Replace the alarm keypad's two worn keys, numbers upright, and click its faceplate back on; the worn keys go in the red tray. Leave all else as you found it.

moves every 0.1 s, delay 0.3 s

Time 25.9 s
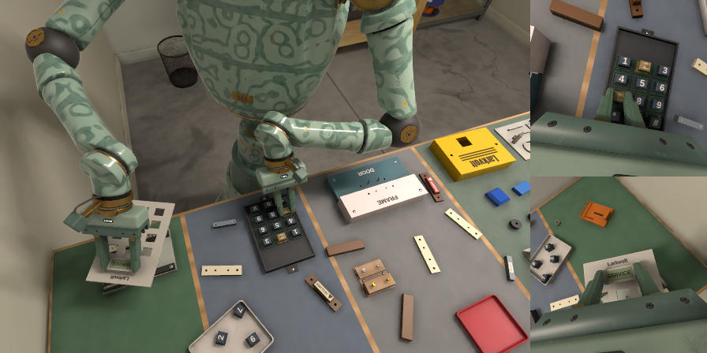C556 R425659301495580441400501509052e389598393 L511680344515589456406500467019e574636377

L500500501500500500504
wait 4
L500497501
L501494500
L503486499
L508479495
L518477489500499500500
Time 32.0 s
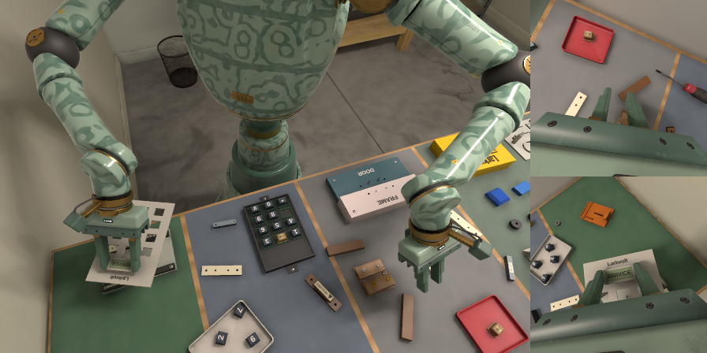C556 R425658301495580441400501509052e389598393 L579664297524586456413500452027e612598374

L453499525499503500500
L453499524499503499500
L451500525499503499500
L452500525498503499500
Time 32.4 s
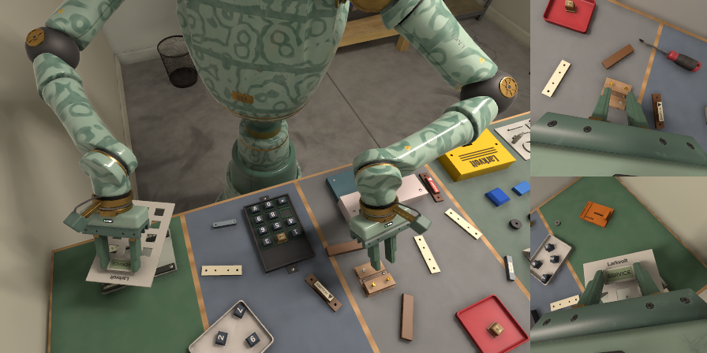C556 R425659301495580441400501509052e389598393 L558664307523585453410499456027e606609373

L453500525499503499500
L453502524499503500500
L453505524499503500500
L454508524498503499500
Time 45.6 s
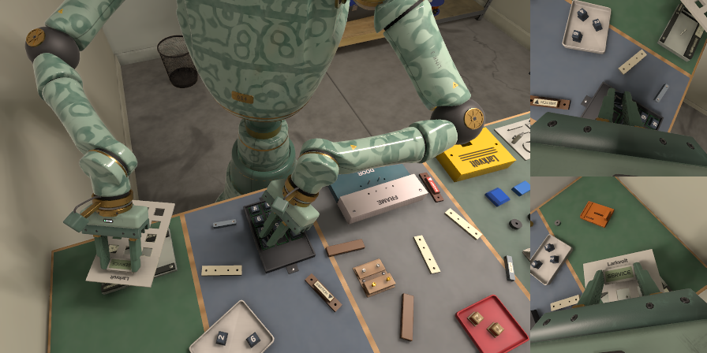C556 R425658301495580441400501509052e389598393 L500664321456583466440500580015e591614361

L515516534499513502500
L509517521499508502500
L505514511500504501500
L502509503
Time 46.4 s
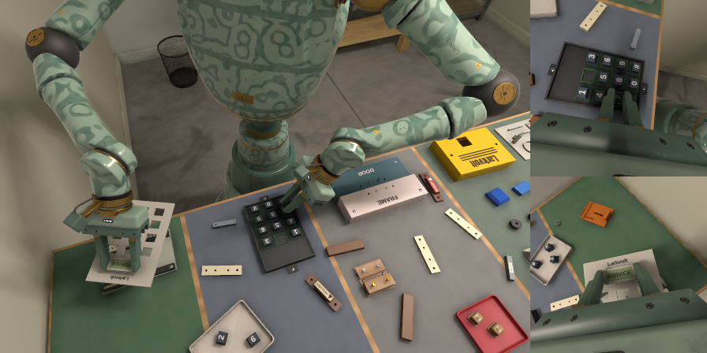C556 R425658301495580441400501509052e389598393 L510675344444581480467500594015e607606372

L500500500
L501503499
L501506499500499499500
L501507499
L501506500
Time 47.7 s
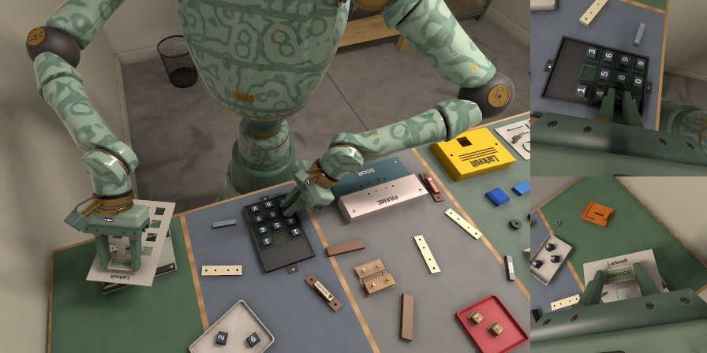C556 R426658302495580440400501509052e389598393 L510679344444580479466501594015e606608372

L499504500
L499502500500500500510
L500501500500500500506
hold
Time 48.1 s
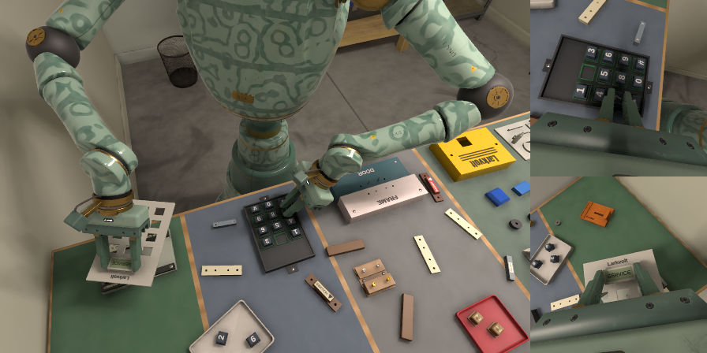C556 R426658302495580440400501509052e389598393 L510679344445581479466501594015e606608372

hold
L500498500
L499494499500499500500
L497487495501498499500
L492479485501494498500e494502494
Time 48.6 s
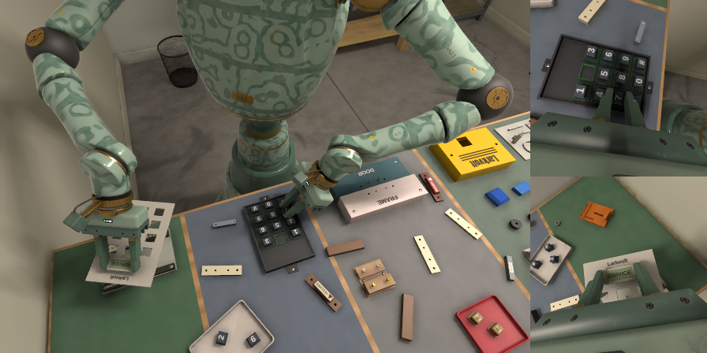C556 R425658301495580441400501509052e389598393 L510680344445581479466501594021e606609372

L487475474502488498500
L482476465502484497500
L479480460502482496500
L478486458502481497500
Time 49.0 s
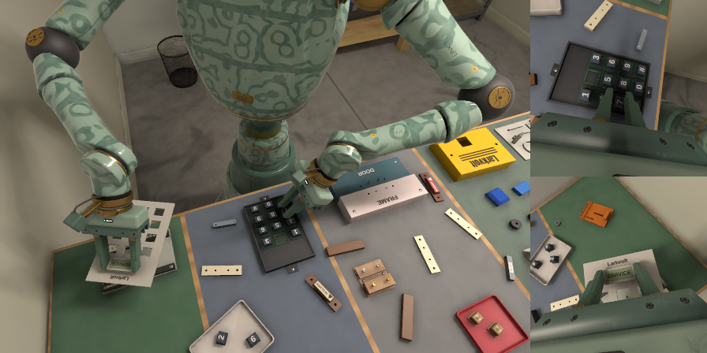C556 R425658301495580441400501509052e389598393 L508674341447582478462500592021e605608371

L478492459501481498500
L478496458500481498500
L479498458500481499500
L479500459499481499500
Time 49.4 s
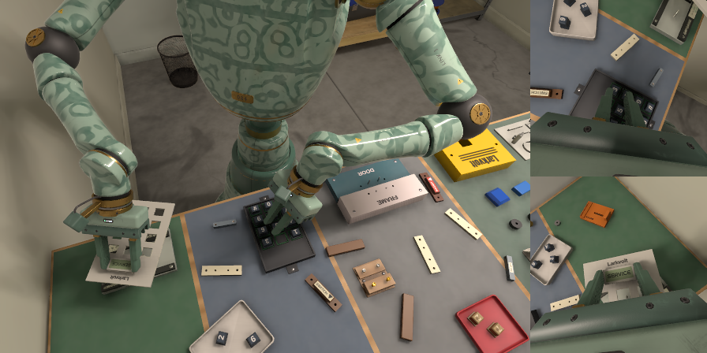C556 R425659301495580441400501509052e389598393 L500666324457585469439499580021e593614363

L479501458498480499500
L479504458497481500500
L478506458497481501500
L478510459496481502500
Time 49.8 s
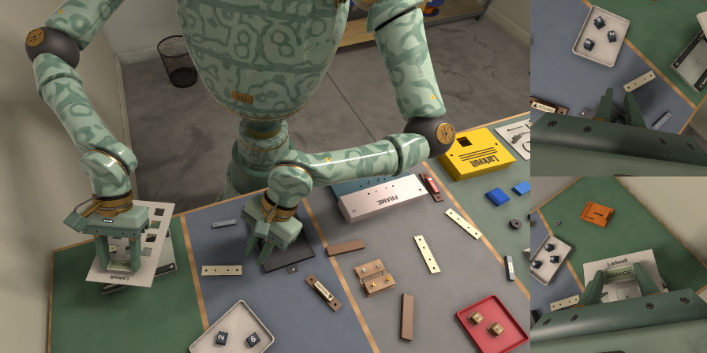C556 R425658301495580441400501509052e389598393 L491665306470586459419500559021e575619355

L480513461496482502500
L485512470496486501500
L490509480497491501500
L496505491498496501500
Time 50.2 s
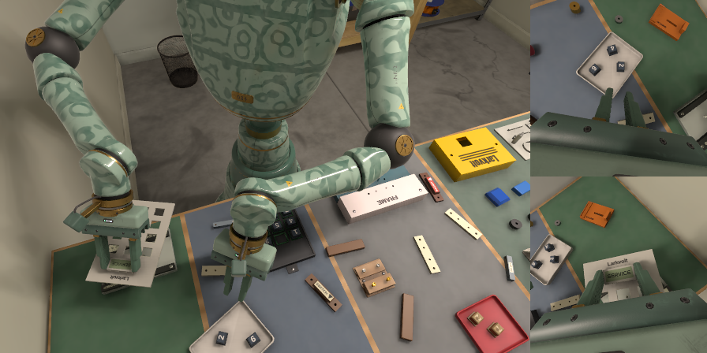C556 R425658301495580441400501509052e389598393 L481667287482584449406500534021e555621351

hold
L501500500
hold
L500500500
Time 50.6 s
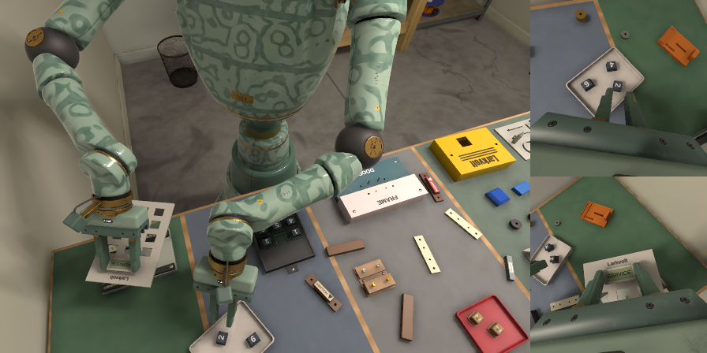C556 R425659301495580441400501509052e389598393 L477671278489582444402500519021e543620349

L500503497
L499506493
L498511487
L497515485499500500500
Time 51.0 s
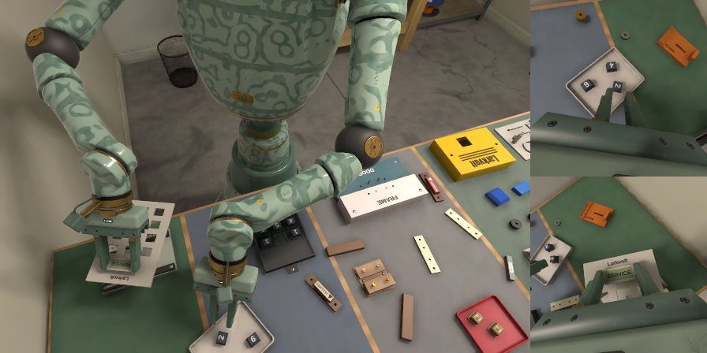C556 R425659301495580441400501509052e389598393 L477671278489582444402500519021e543620350

L498515488
L498512494
L500509498
L500505500
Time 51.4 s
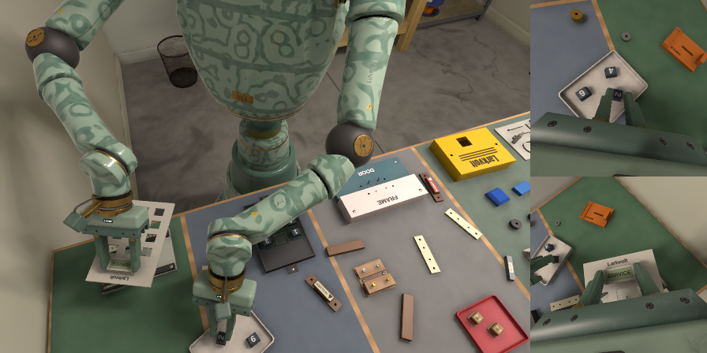C556 R425659301495580441400501509052e389598393 L476677272489582443402500519021e538618349

L500502500
hold
hold
L500500501500500500488
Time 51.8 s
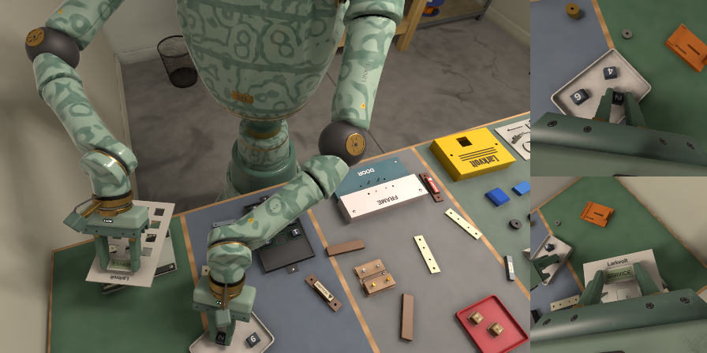C556 R425658301495580441400501509052e389598393 L476680271489581443402500519021e535617349

hold
hold
hold
hold
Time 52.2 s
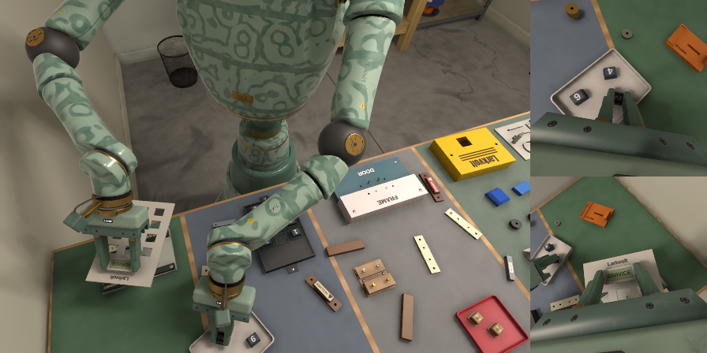C556 R425658301495580441400501509052e389598393 L476680271489581443402500519015e534617349

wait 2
Le503494494
L500500501e504488489
Le503486489
Le501485490
L500501501e500485491
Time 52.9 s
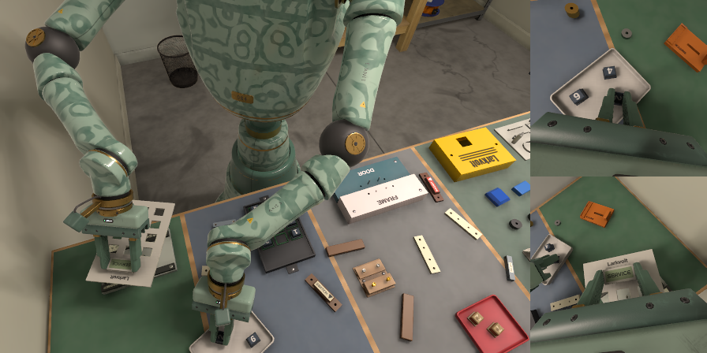C556 R425659301495580441400501509052e389598393 L475680271489581443402500519015e535616348

L500501501501500500500e499485491
L501500501e500487493
L501495501
L502489502501499500500
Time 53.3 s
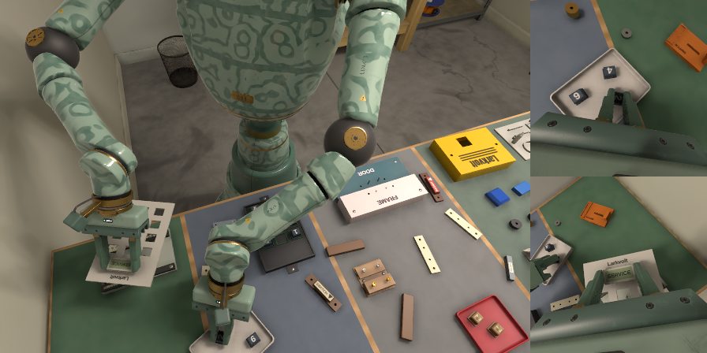C556 R425658301495580441400501509052e389598393 L475680271489581442402500519015e535610344

L503482505502495501500
L505480509504491502500
L507483512506488503500
L510486515508485503500
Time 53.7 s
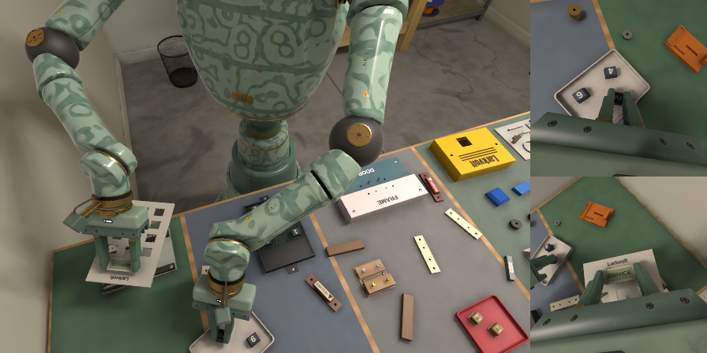C556 R425659301495580441400501509052e389598393 L476677271490582444401500517015e537606341

L511488516508483503500
L510490516508483503500
L510491516507483502500
L510492516507483501500
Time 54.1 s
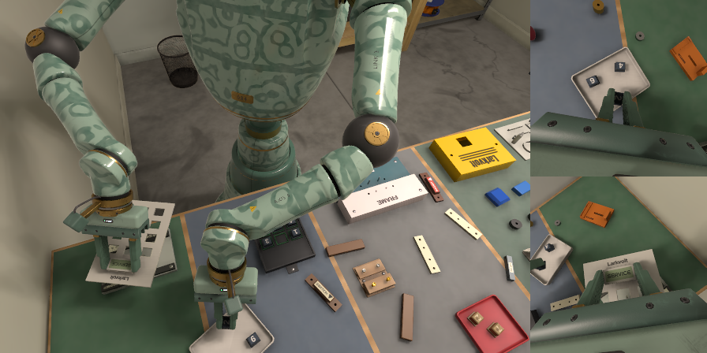C556 R425659301495580441400501509052e389598393 L480670277496587450400494498015e542604339

L510493516506482501500
L510494516506482501500
L510495517506482500500
L511496517505482500500
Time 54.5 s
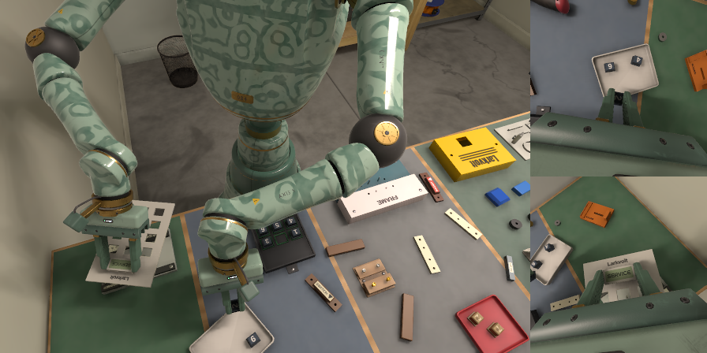C556 R425659301495580441400501509052e389598393 L484667284505591459404492472015e545603339

L510497516505482500500
L510498516505482499500
L510499517504482498500
L510499517503482498500
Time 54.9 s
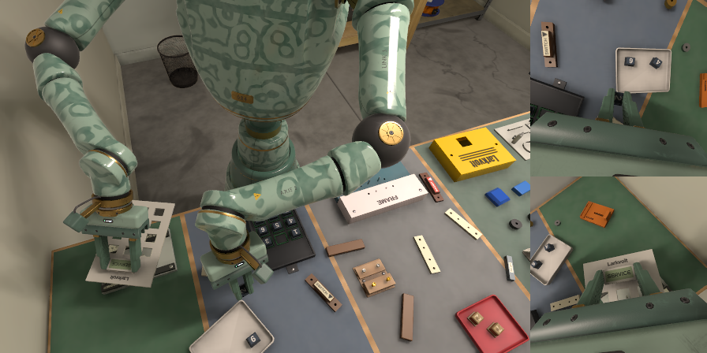C556 R425659301495580441400501509052e389598393 L488665291513594469415494447015e546603338

L510500516503482498500
L510500516503482497500
L510500517503481497500
L510499517502481496500
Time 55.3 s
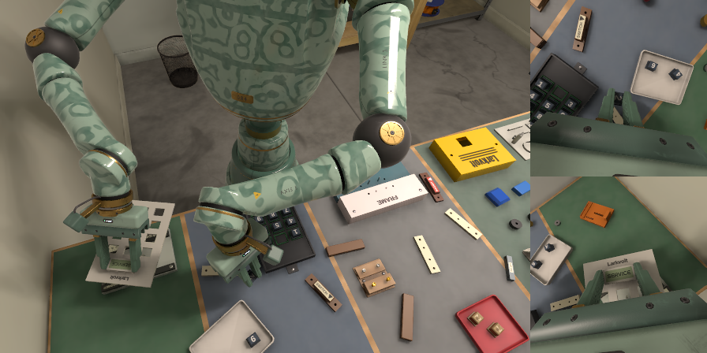C556 R425659301495580441400501509052e389598393 L492665298522595479433499426015e546603338

L511500516501482496500
L510501516501483496500
L511502516501482495500
L511502517501482494500
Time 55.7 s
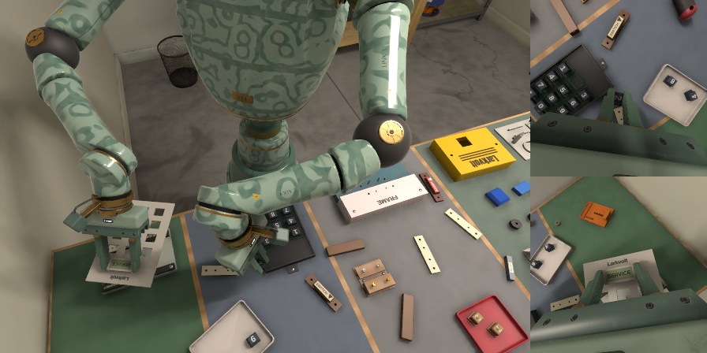C556 R425659301495580441400501509052e389598393 L496665305531594489456504410015e546602338

L510502517500482494500
L510503517500482494500
L510504517499483493500
L510505517499483493500
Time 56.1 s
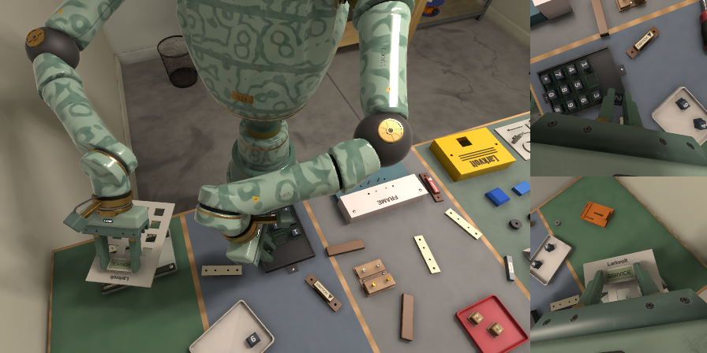C556 R425659301495580441400501509052e389598393 L501666312539592499482507402015e546601338

L510506517499483493500
L511506516498484492500
L510506515498485492500
L509508514498486493500
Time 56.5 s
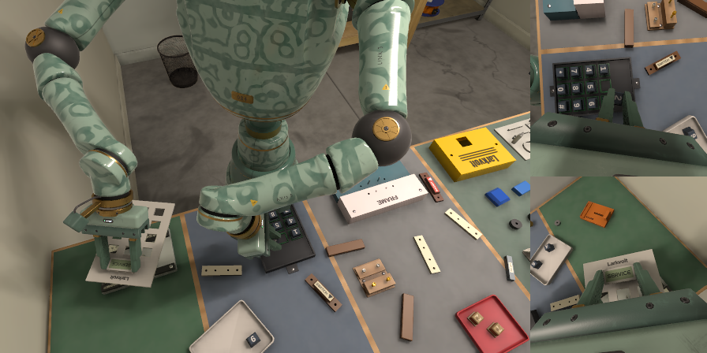C556 R425659301495580441400501509052e389598393 L505668320547588509508506401015e545600337

L506512512498489494500
L504513508499494496500
L502511504
L501507501500499500500
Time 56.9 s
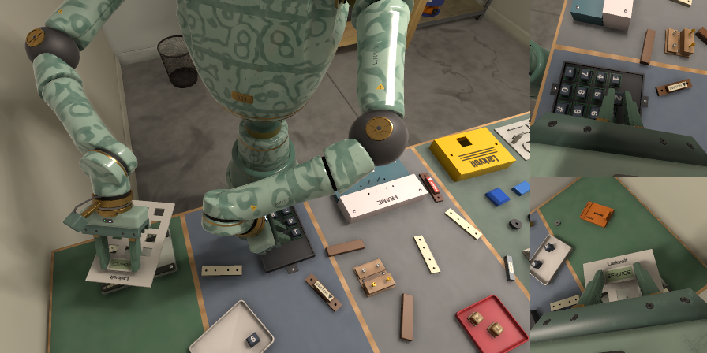C556 R425659301495580441400501509052e389598393 L509672326554583518530501405015e544599337

L500503500
hold
hold
L498500500500501501500
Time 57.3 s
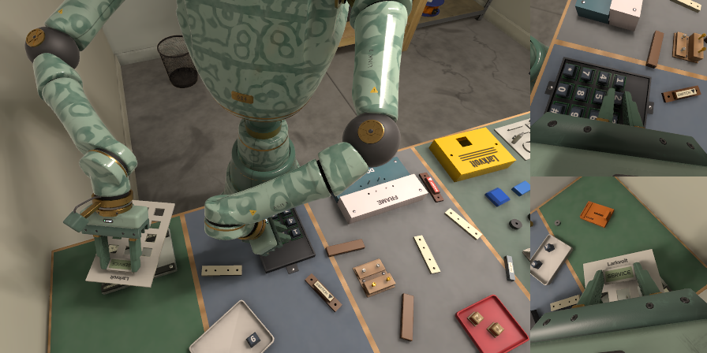C556 R425658301495580441400501509052e389598393 L510676327555581520534500406015e542602338

L497501500499501501500
L498503501
L499504501
L500505501
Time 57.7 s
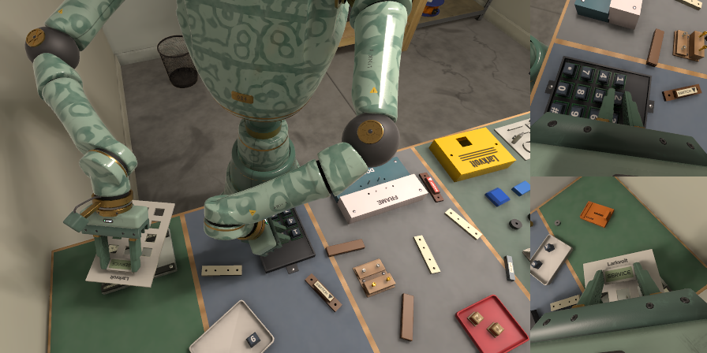C556 R425658301495580441400501509052e389598393 L509676327554582519534500406015e542602339

L501505500
L502506501
L502509501
hold
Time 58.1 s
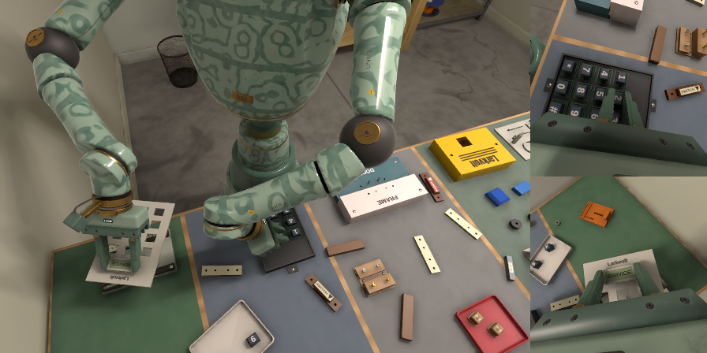C556 R425658301495580441400501509052e389598393 L509678327554582519534499406015e541604339

L502507501500500500504
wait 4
L501504500
L500501500500500500510
L500501500500500500506
L500499501
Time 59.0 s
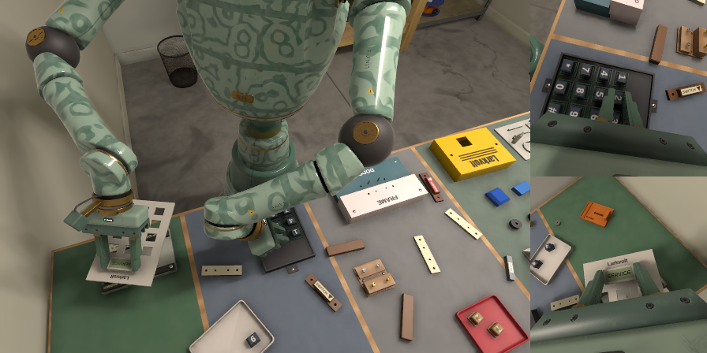C556 R426658302495580440400501509052e389598393 L509679327555582518533499406015e541604340

L501493501
R502499502 L505486500498500501500
R508500502500499500500 L514476498495501503500
R517500503500498500500 L523468496492502505500
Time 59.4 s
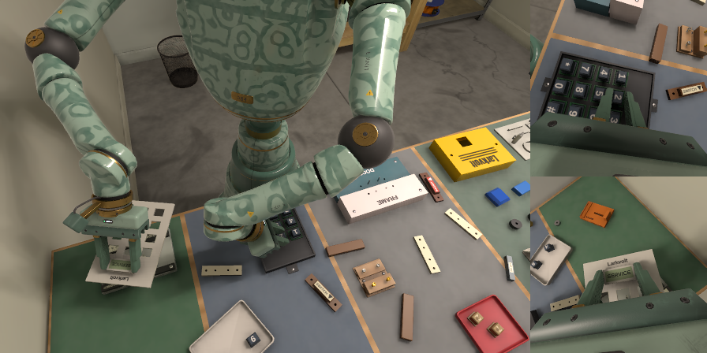C556 R425659301495580441400501509052e389598393 L508679327555582519533499406021e540604339

R532499506500496500500 L533466495489503506500
R544499509501494500500 L540468494487503507500
R549499510501493501500 L544475494485503508500
R552499510500492500500 L546482493484504509500
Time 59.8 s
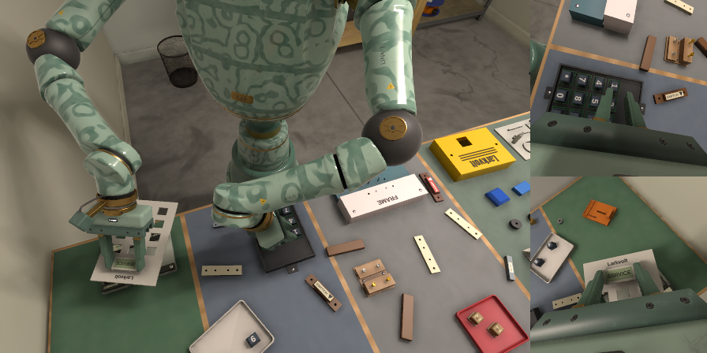C556 R429659302496580440400501508052e390599393 L514669326551585511532493405021e552597336

R552500510500492500500 L547490493484504508500
R552500510500492500500 L547495493483504508500
R551499510500493500500 L547499493483504508500
R551499510500493500500 L546499494483504508500
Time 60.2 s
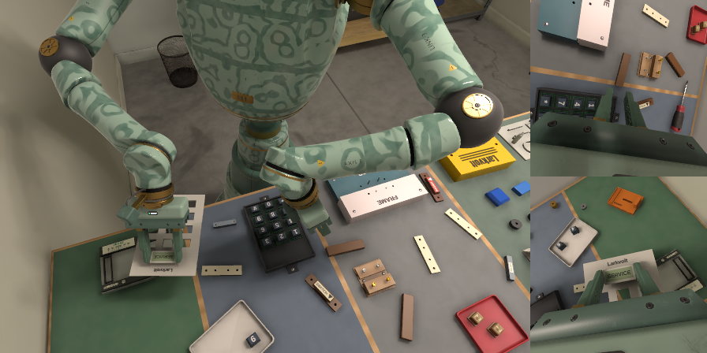C556 R449658306502581441400500498052e397601389 L532659324541591489528476407021e578589339

R552500510500492500500 L545499493483504508500
R551501510500492500500 L542498493484504507500
R550504510500493500500 L534498495487503505500
R549508510499493499500 L522498497491503504500
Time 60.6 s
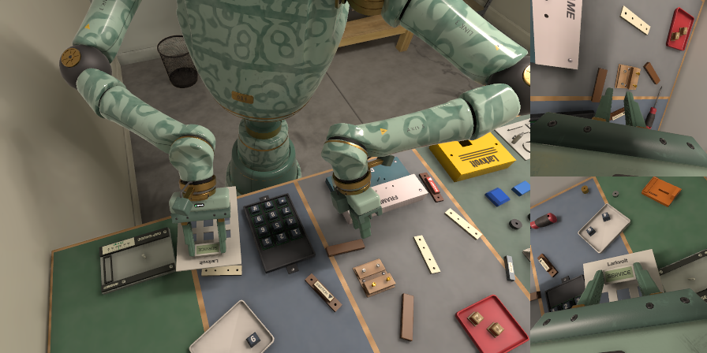C556 R471658310508581441401500487052e408603384 L553658321529589464527456414021e604586356

R547514509499493499500 L510499498
R545519508499493500500
R537522507499494500500
R528523506499496500500
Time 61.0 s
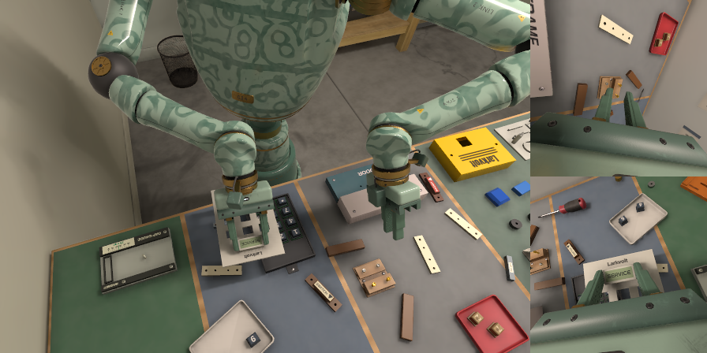C556 R493661315514580442403500476052e422605381 L568658319520582447527443423021e616579371

R516518504
R505511502500499500500
R500505501
hold
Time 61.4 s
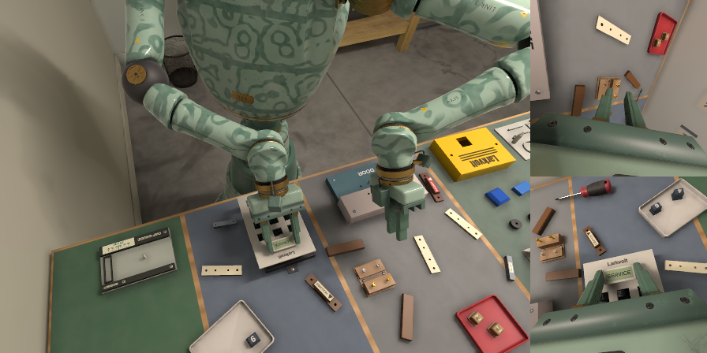C556 R510670318519580443405500468052e437609383 L568658319519582446527443423021e617578372

hold
hold
hold
R499500500
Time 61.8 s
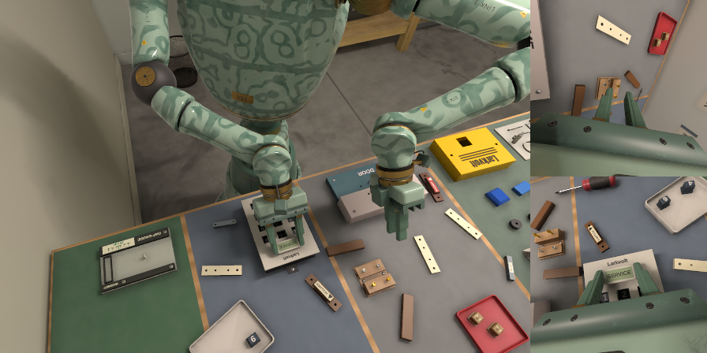C556 R511673319520580443406500467052e439611384 L568658319519582446527443423021e617578372

R498500500
hold
hold
R500499500
hold
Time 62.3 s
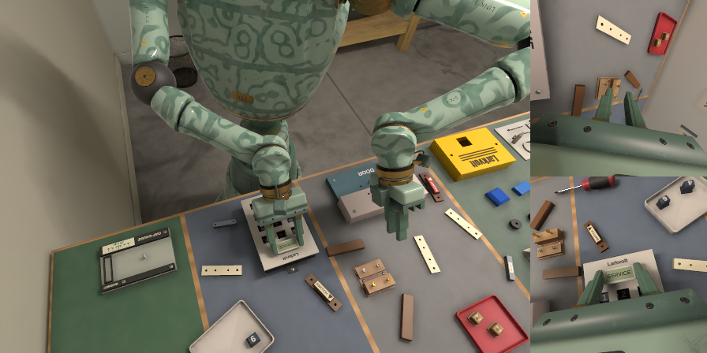C556 R511673318520580443406500467052e439611384 L568658319519582446527443423021e617578372

hold
R500501501
R500502501
R500505501
R500507501
R500508501
R500507501
